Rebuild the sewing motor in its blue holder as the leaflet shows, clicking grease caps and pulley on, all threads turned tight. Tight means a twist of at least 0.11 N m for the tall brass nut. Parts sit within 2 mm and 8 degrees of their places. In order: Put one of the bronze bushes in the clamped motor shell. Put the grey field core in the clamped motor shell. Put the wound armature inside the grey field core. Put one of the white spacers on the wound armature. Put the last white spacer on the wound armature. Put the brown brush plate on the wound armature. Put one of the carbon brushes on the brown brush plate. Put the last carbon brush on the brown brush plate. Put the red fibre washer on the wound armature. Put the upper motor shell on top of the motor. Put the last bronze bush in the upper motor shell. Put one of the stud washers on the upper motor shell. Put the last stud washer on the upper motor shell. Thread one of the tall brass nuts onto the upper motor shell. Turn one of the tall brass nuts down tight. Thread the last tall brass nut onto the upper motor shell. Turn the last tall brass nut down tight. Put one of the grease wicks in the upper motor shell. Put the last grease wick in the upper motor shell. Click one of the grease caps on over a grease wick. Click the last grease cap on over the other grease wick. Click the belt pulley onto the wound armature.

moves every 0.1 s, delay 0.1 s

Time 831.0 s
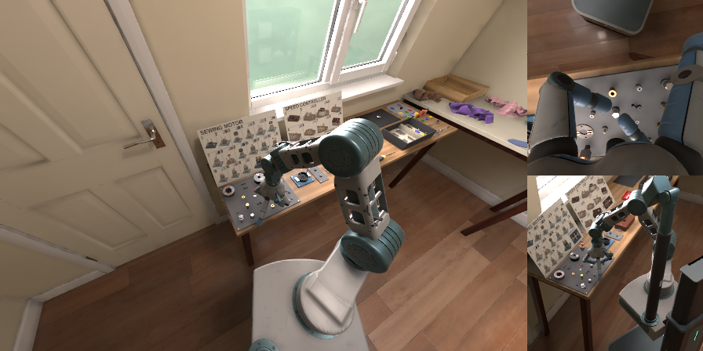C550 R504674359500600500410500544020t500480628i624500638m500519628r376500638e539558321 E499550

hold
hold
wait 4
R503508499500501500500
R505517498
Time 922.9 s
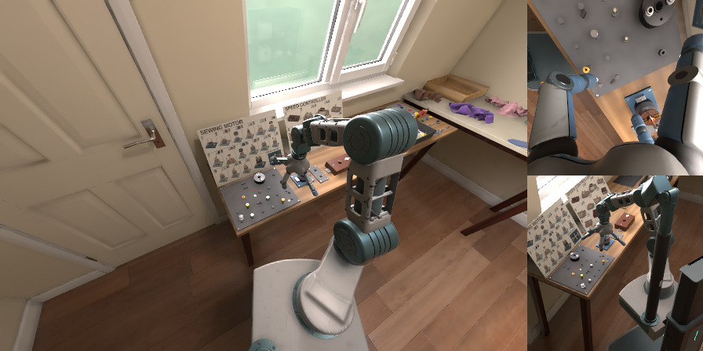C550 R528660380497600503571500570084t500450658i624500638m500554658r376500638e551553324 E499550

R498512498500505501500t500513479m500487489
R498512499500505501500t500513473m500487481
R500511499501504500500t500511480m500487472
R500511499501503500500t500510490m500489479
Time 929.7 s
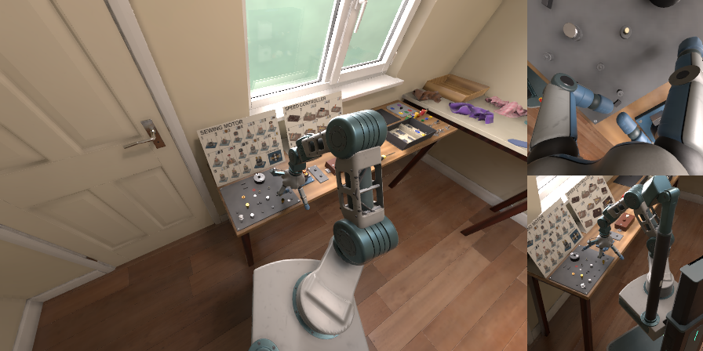C550 R527681380496600505579500562014t500483627i622500640m500516627r377500639e546560335 E499550

hold
hold
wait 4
R504504502504505498500
R507509504507508497500
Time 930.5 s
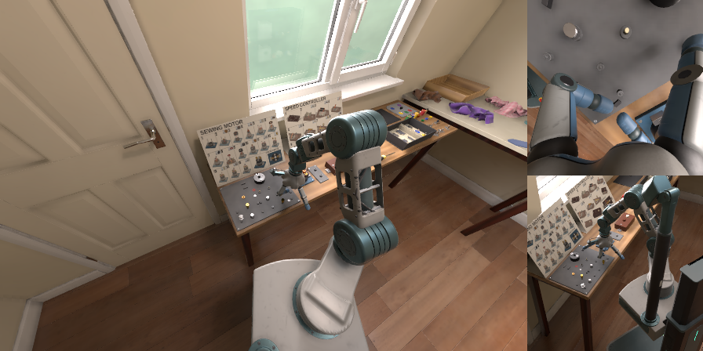C550 R527681380496600505579500562014t500483627i624500638m500516627r376500638e546560335 E499550

R505512503506507498500
R503513502503503499500
R501511501502501499500
R500507500
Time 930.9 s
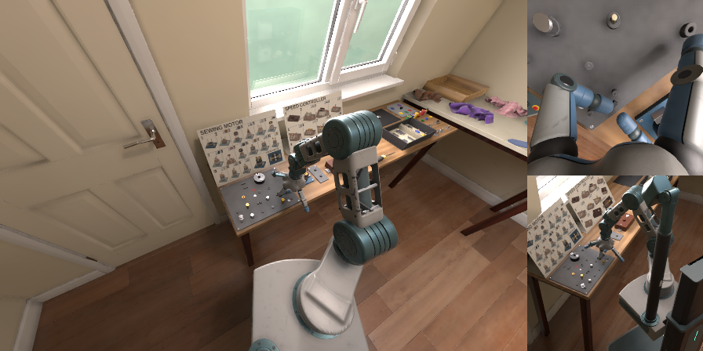C550 R530686381500599512584494554014t500483627i624500638m500516627r376500638e544561336 E499550

R500503500500500500500
R502501501
hold
R502500501
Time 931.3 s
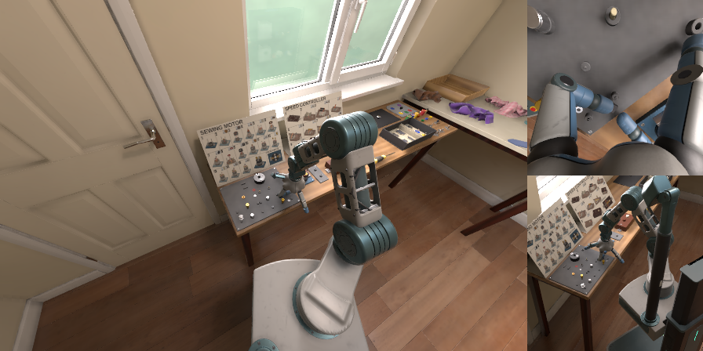C550 R530688382500599513584493554014t500483627i624500638m500516627r376500638e544562337 E499550

R502499501
R502499501
R502498501
R502498502
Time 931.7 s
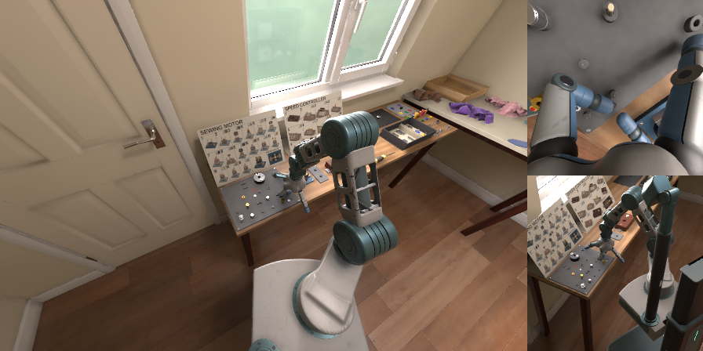C550 R531687382500599513584493554014t500483627i624500638m500516627r376500638e544562337 E499550

R502499502
R502499501
R502499501
R502499501
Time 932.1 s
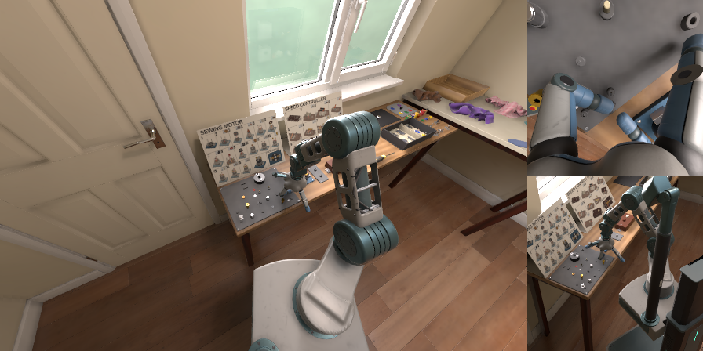C550 R531687383500599513584493554014t500483627i624500638m500516627r376500638e545562337 E499550

R501499502
R501499501
hold
hold
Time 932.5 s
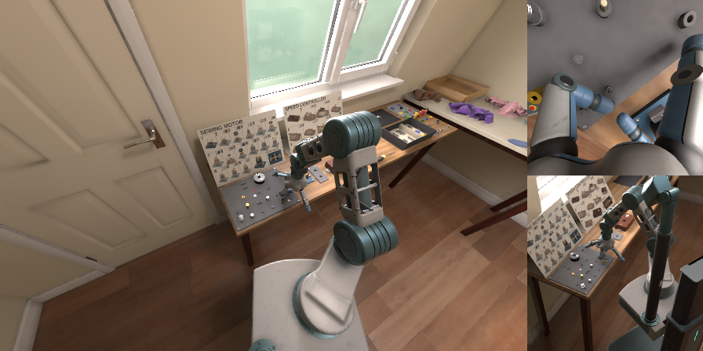C550 R532686383500599513584493554014t500483627i624500638m500516627r376500638e546562337 E499550

R499497500
R499493499
R499486497499499502500
R499480496498498504500
